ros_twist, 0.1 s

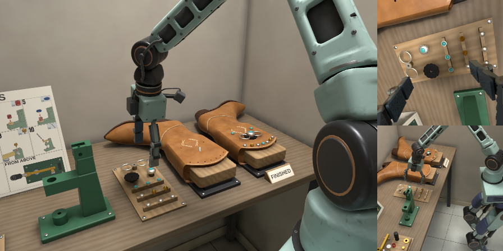R 564 -60 937, 18 -2 -98, -94 30 -17, 102. Base. Camera -23 380 1345, 63 -65 -42, -72 -69 0

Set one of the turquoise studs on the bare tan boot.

twist: {linear: {x: 0.000, y: -0.001, z: -0.108}, angular: {x: 0.11, y: 0.53, z: -0.01}}
gripper: {position: 0.062}
cmd_vel: {linear: {x: 0.000, y: 0.000}, angular: {z: 0.00}}
